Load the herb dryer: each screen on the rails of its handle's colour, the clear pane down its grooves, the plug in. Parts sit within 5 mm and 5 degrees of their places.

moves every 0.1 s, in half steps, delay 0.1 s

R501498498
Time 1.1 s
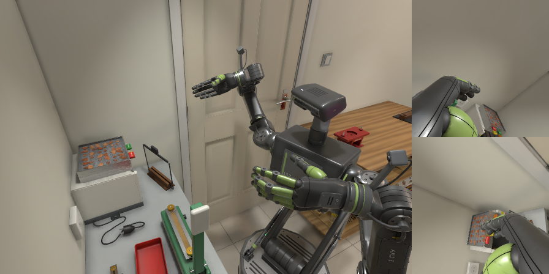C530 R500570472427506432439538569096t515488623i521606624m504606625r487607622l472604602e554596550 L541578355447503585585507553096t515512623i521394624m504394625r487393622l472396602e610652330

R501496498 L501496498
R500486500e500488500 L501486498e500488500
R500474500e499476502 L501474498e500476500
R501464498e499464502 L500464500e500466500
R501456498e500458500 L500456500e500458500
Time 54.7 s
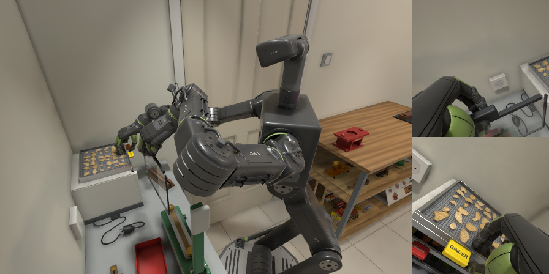C530 R409645472477597489413474459020t515529625i524564625m507564625r490540566l479539560e509624513 L458601405478596519584509553007t514464623i524442624m506442625r490457556l478458551e503560334

hold
Rt500505500i500495500 Lt501484494i499506498
R503500503500500500500t500505500i500495500m500495500
Rt499505500i500495500m500495500
Rt499500500i500494500m500495500
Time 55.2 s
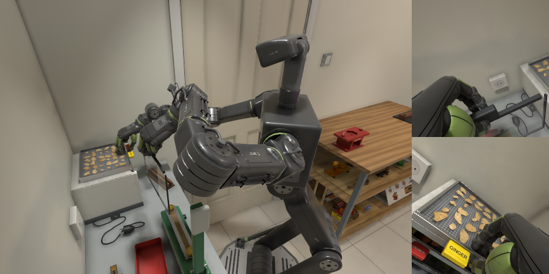C530 R409645472476597489413474459009t515534625i524559626m507558625r490540566l479539560e509624513 L458601405478596519584509553007t515464623i524441624m506442625r490457556l478458551e503560334

Ri500494499m500495500
Ri500493499m500495500
R503504503t500504499i500496499m499499500
Rt502522492i498492496m499492495r500500499l500500499
Rt505540480i495484492m498484490r500500497l501500497
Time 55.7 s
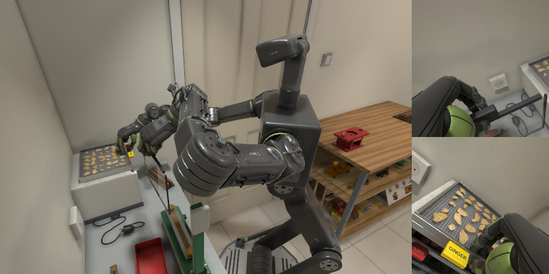C530 R409644472476596489413474459003t515535625i524553625m506553625r490540566l478539559e509624513 L458601405478596519584509553007t515464623i524441624m506442625r490457556l478458551e503560334

Rt508549469i494477487m498479486
R503502503500500500500r500500497l501501497
R502496504499500504500t508545470i499476486m498479486r500500497l501501497 Lt502484494
R503490503495500509500i497476487m498478486
R506478502493500515500r500500497l500500498
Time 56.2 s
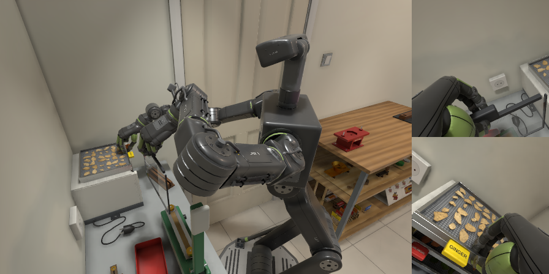C530 R409644472473596488414471459000t515539624i522553625m506553624r490540561l479540555e510626514 L458601405478596519584509553007t515464623i524441624m506442625r490457556l478458551e503560334

R507470504492500519500t507544471m498478485r500501497l500500498
R506470502491500516500
R506480502492500512500t506543472i495474485m498476483r500501497l500501498
R504486501496500507500
hold
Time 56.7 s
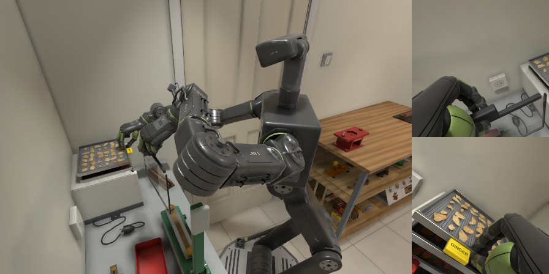C530 R409639472462591483418459461000t515540623i523554625m506554625r490541557l479541552e513629518 L458600405478596519584509553007t515464623i524441624m506442625r490457556l478458551e503560334

Rr500501499l500501499
R503496500499500502500
R506496502
R518496507
R531496513
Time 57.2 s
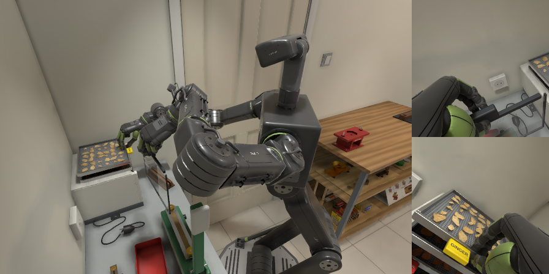C530 R410639472462591483418458461000t515539623i523554625m506554625r490542556l478542551e514630519 L458601405478596519584509553007t515464623i524441624m506442625r490457556l478458551e503560334

R550496522t505542473r499501499
R566496527499502502500
R579496533
R587498537500502500500e557522559
R591498538500502500500e562518560
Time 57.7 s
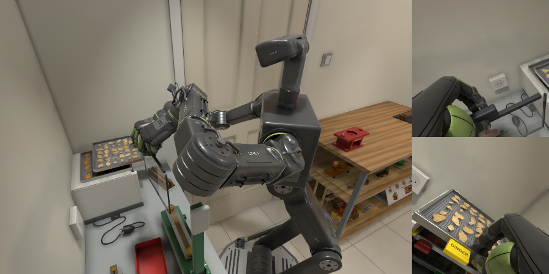C530 R428638480461591484417458463000t515539623i523554625m506554625r489543556l478542551e526637531 L458601405478596519584509553007t515464623i524441624m506442625r490457556l478458551e503560334

R591496538500502500500
R591498538498502499500
R589496537498504499500
R591498535
R589498537500502500500
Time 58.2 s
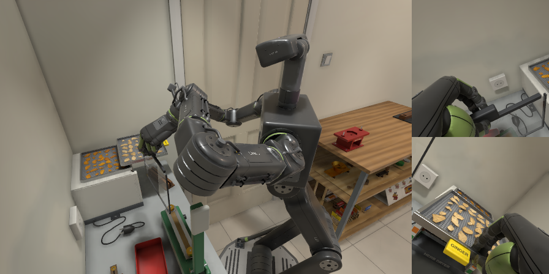C530 R452638489461591485416458465000t515539623i523554625m506554625r489543556l478542551e545640545 L458601405478596519584509553007t515464623i524441624m506442625r490457556l478458551e503560334

R589508537500504500500
R583522532499506502500
R559550517497508500500
R533574502498508499500
R511578493500508500500t505541474
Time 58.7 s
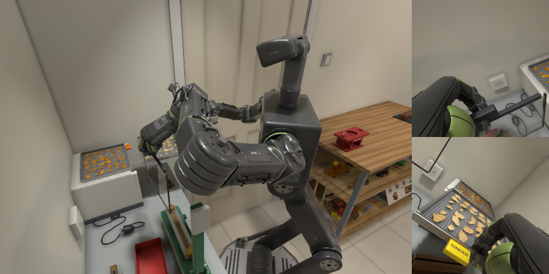C530 R469649495460591487414458470000t515540623i523554625m506554625r489543556l478542551e566642552 L459600406478596519584509553007t515464623i524441624m506442625r490457556l478458551e503560334

R498566487500508500500 Lt503484494i498507498
R488542487
R483518489
R490504494
hold
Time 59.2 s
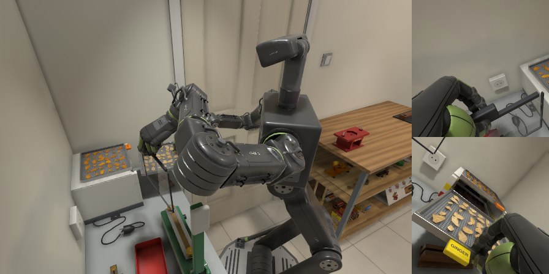C530 R466660493460591488413458473000t514539623i523554625m506554625r489543556l478542551e566648547 L458601405478596519584509553007t516464623i523441625m506442624r490457556l478458551e503560334

R503496500
hold
R501496498500502503500t505541475m498475482
R496496499497504503500 Lt501483494i499508497m500509496
R490496499496506505500
